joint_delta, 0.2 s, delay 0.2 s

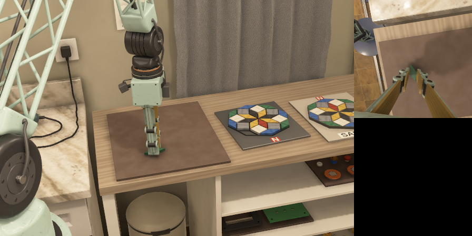R joints -33 41 124 1 15 -108, 548 343 39, 0 0 -100, 63 77 0, 26. Torso joints 151. Camera -43 -733 792, 47 74 -48, 83 -56 -6

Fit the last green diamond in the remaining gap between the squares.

R507482491499526501495
